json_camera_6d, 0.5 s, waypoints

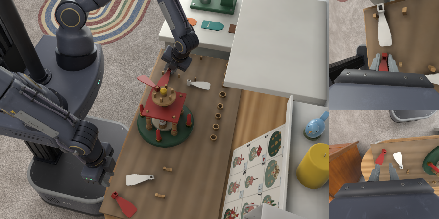R -170 206 1030, 16 61 78, 26 -79 56, 26. L 22 -170 1453, -27 34 90, 87 48 8, 22. Base. Camera 1106, -3 -59 -81
{"right": {"position": [-0.170, 0.206, 1.030], "rotation": [-0.954, -0.110, 0.280, 0.256, -0.786, 0.563], "gripper": 0.026}, "left": {"position": [0.022, -0.170, 1.453], "rotation": [0.406, -0.811, 0.421, 0.874, 0.479, 0.079], "gripper": 0.022}, "base": [0.000, 0.000, 0.000]}

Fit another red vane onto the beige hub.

{"right": {"position": [-0.171, 0.207, 1.030], "rotation": [-0.954, -0.111, 0.280, 0.256, -0.786, 0.562], "gripper": 0.026}, "left": {"position": [0.022, -0.170, 1.452], "rotation": [0.406, -0.811, 0.421, 0.874, 0.479, 0.079], "gripper": 0.009}, "base": [0.000, 0.000, 0.000]}
